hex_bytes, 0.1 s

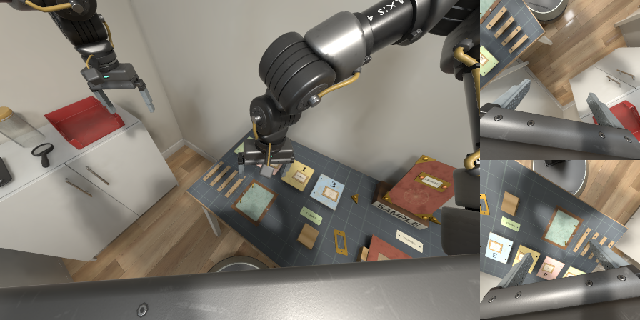R 65 388 256, 0 100 0, -100 0 -6, 110. L -339 293 436, 0 100 0, -100 0 -6, 110. Base. Camera 608, 0 79 62, 100 0 0

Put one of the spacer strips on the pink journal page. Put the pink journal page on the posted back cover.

7A57D88498017FE9390008297A18478027FE8C75D1800800800
